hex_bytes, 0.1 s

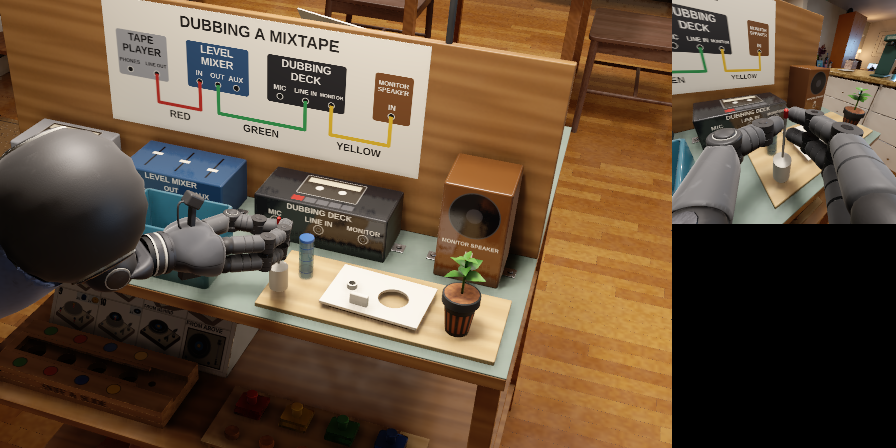R -63 707 1099, 81 14 58, 58 0 -81, 2, tips 0 -12 176, 15 14 178, -15 13 178. Base. Camera 841, 2 53 85, 100 -4 0

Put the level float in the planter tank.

8AB7797998108057F3FE8800800800800800800800800800800800800
